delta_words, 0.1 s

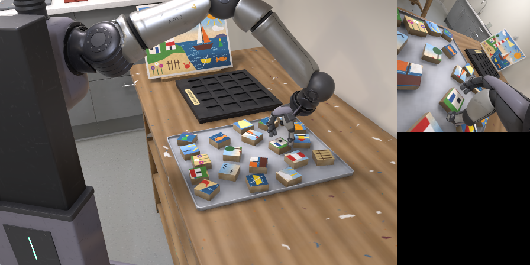R 190 567 921, 0 100 0, -54 0 84, 51, tips 13 8 105, 20 71 105, 5 71 105, -9 34 56. Base. Camera 610, -3 51 86, 100 5 0

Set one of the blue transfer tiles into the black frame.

R right 1 down 15 near 1 tipaway 0 open 1t500500500i500500500m500500500r500500500
